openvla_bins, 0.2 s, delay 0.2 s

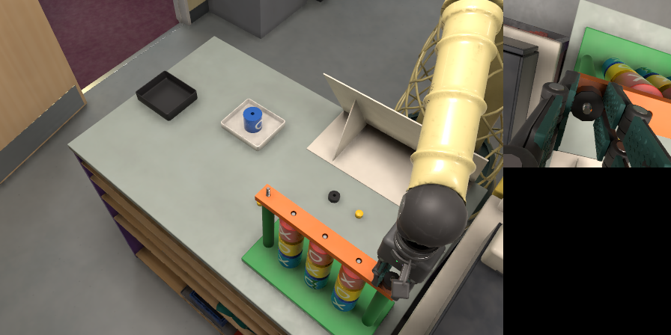R 250 197 798, 3 58 82, -75 -52 40, 27. Camera 1045, -3 -57 -82

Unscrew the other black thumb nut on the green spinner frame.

128 128 128 125 81 61 1
